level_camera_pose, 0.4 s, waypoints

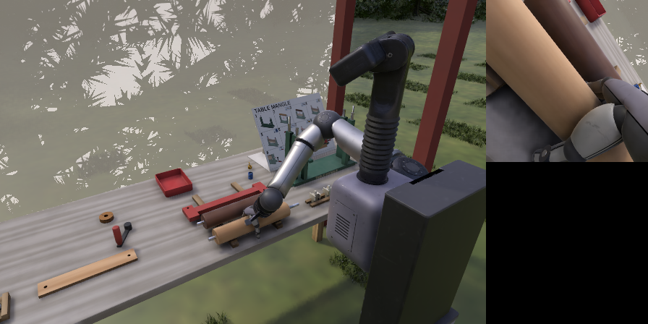R 9 757 920, 0 100 0, -51 0 86, 69, tips 13 -1 104, 18 79 105, 3 80 105, -10 81 102. Base. Camera 771, -1 47 88, 100 3 0
R502689480500600500449500586069t500500500i500500500m500500500r500500500 B500500500

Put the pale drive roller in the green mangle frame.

R502689480500600500449500586052t500509500i500490500m500492500r500492500
